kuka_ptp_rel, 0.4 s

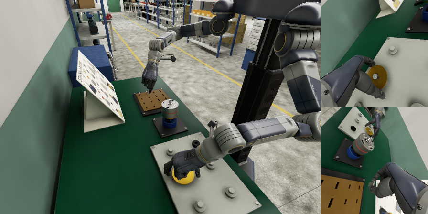R joints 52 76 -93 94 81 -49 -31, 527 -141 127, 22 -10 -97, 37 93 -1, 3, tips 15 33 124, 16 58 125, 7 44 64, -10 41 57, -22 41 51. L joints 65 48 -75 76 62 -58 -28, 548 310 21, -1 0 -100, -88 48 1, 92, tips 15 6 125, 24 -100 126, 6 -100 125, -10 -40 66, -21 -39 60. Torso joints 605. Base. Camera 745 612 564, -28 -77 -58, -94 35 -1

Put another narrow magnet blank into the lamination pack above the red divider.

R: PTP_REL {A1 -14.71, A2 2.73, A3 2.22, A4 6.56, A5 -22.07, A6 -8.71, A7 41.63}
R: GRIP(0.0)
R: SET_thumb({thumb_x 0.5, thumb_y 2.3, thumb_z -1.0})
R: SET_index({index_x 0.3, index_y -0.4, index_z 0.7})
R: SET_ring({ring_x -0.2, ring_y 1.3, ring_z -0.6})
L: PTP_REL {A1 0.03, A2 0.08, A3 0.03, A4 0.16, A5 0.00, A6 -0.13, A7 0.13}
SET_torso({t1 -1.1})
